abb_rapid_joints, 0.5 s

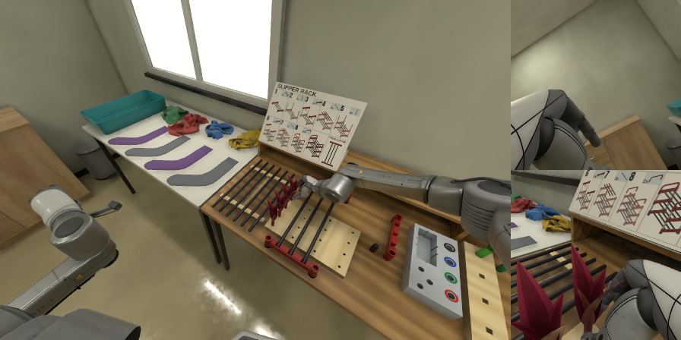R joints 69 38 -92 71 -116 17 -110, 695 -27 66, -5 48 -87, 99 11 0, 9, tips 16 33 134, 17 69 135, 7 47 80, -11 43 71. L joints -29 50 1 130 -39 -89 98, 353 637 261, 34 64 -68, -15 -68 -72, 14, tips 15 -29 134, 17 -72 135, 7 -47 80, -11 -44 71. Torso joints 752. Base. Camera 135 20 716, 71 16 -69, 22 -98 0
T_ROB_R: MoveAbsJ [68.9,38.5,-91.8,71.4,-116.3,17.3,-110.0], vmax, fine, tool0;
T_ROB_R: g_MoveTo 9.4;
T_ROB_R: Set_thumb [15.6,32.6,133.8];
T_ROB_R: Set_index [16.5,69.5,135.2];
T_ROB_R: Set_middle [6.9,47.0,80.0];
T_ROB_R: Set_ring [-10.6,43.4,71.2];
T_ROB_L: MoveAbsJ [-29.3,49.6,1.2,129.7,-38.7,-88.6,97.8], vmax, fine, tool0;
T_ROB_L: g_MoveTo 14.4;
T_ROB_L: Set_thumb [15.0,-28.8,133.8];
T_ROB_L: Set_index [16.7,-72.2,135.2];
T_ROB_L: Set_middle [6.7,-46.6,80.1];
T_ROB_L: Set_ring [-10.6,-43.7,70.9];
Set_torso [752.0];
Set_base [0.0,0.0,0.0];

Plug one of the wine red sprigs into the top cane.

T_ROB_R: MoveAbsJ [68.5,37.7,-92.1,70.4,-115.8,16.5,-110.5], vmax, fine, tool0;
T_ROB_R: g_MoveTo 1.9;
T_ROB_R: Set_thumb [15.7,36.2,133.2];
T_ROB_R: Set_index [17.1,65.0,134.4];
T_ROB_R: Set_middle [6.6,47.1,79.5];
T_ROB_R: Set_ring [-10.6,43.4,70.3];
T_ROB_L: g_MoveTo 14.1;
T_ROB_L: Set_thumb [15.2,-28.7,133.8];
T_ROB_L: Set_index [17.0,-72.0,135.3];
T_ROB_L: Set_middle [6.6,-46.7,80.3];
T_ROB_L: Set_ring [-10.6,-43.0,70.5];
Set_base [0.0,0.2,0.0];
